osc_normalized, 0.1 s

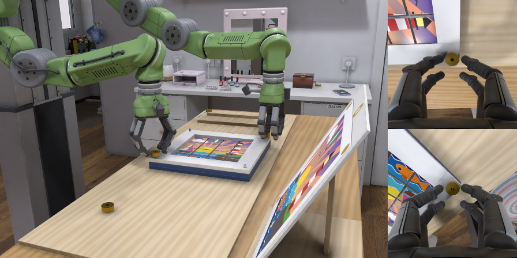R 393 -130 60, 0 0 -100, -70 -71 0, 32, tips 18 -24 147, 18 24 147, -18 23 147, -18 -23 147. L 667 97 60, 0 0 -100, 7 100 0, 32, tips 18 24 147, 18 -24 147, -18 -23 146, -18 23 146. Base. Camera 851 -983 400, -35 89 -29, 93 36 -3

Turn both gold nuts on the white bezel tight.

[-0.009, -0.023, 0.000, 0.000, 0.001, 0.333, 0.49, 0.000, 0.000, 0.000, 0.000, 0.000, 0.000, 0.000, 0.000, 0.000, 0.000, 0.000, 0.000, -0.007, 0.021, -0.001, -0.002, 0.002, 0.332, 0.50, 0.000, 0.000, 0.000, 0.000, 0.000, 0.000, 0.000, 0.000, 0.000, 0.000, 0.000, 0.000, 0.000, 0.000, 0.000]
